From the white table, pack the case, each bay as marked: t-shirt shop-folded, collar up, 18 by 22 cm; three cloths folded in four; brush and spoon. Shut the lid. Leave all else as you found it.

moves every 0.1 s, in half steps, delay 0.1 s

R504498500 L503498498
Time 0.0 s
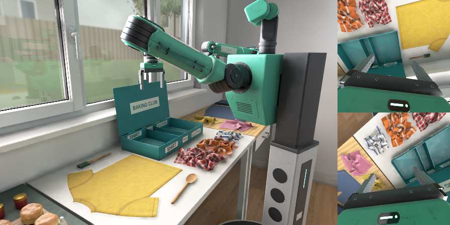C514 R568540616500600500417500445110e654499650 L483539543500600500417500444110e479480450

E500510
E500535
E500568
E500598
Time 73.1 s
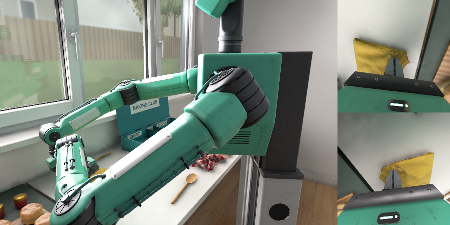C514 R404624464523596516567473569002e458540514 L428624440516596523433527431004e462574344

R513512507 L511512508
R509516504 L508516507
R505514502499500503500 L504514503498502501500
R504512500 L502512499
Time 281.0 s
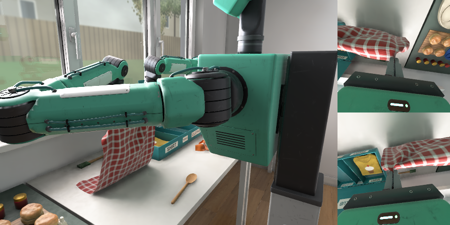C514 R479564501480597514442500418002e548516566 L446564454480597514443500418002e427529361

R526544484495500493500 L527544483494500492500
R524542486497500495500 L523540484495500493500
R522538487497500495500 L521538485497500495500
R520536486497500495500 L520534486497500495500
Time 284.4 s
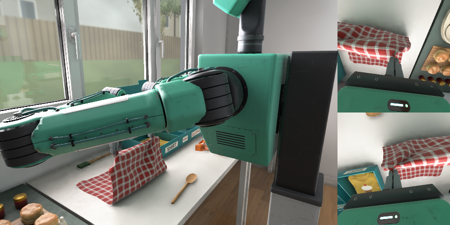C514 R481591499496600503442500419002e548532565 L448590453495600503442500419002e428542362

R475522520498500497500 L473522521
R473526521498500497500 L472524522498500497500
R472530522498500497500 L470528523498500497500
R472534522498500497500 L471532525498500497500
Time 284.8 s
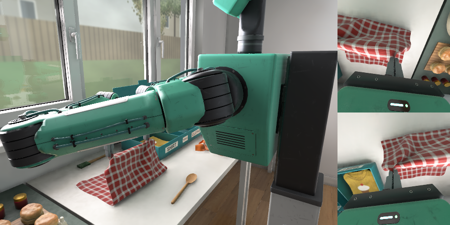C514 R476596503498600501442500418002e547534564 L443595458498600501442500419002e428544365

R470534523e490510492 L471536525
R471534525 L470536523497500500500
R470534523500500500500 L470536523e500506527
R472538522 L470536524e501510526
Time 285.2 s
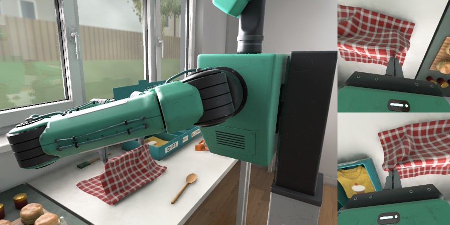C514 R468605509500600500442500418002e544538562 L435604464500600499442499419002e428547372

R472538522 L470538523e503514525
R473536521 L472538520
R475536520 L475536520
R478536518 L477536519
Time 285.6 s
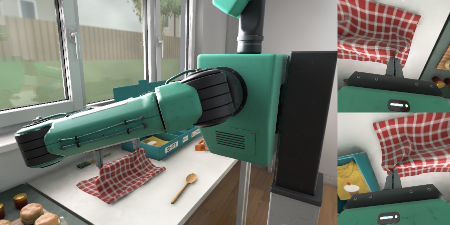C514 R462613514501600500442500418002e541542559 L428613469500600499442499419002e429550377

R480532517 L480534517
R480530514 L480530514
R482528513 L482528513
R485526513 L485526513
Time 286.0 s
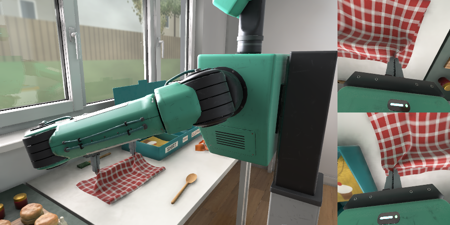C514 R457621518501600500443500418002e539546556 L423620472500600499442499419002e430553381

R488524511 L488524511
R490520510 L490522510
R490516507 L491518509
R491516509 L492516506
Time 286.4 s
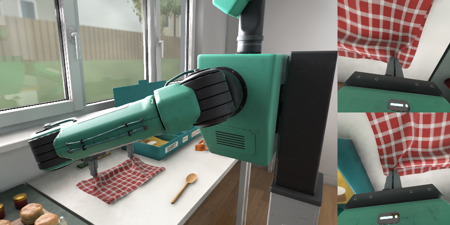C514 R453626520501600500443500418002e537549554 L420626475500600499442499419002e431556384

R493516507 L492516506
R493514505 L495514506
L498508504
hold
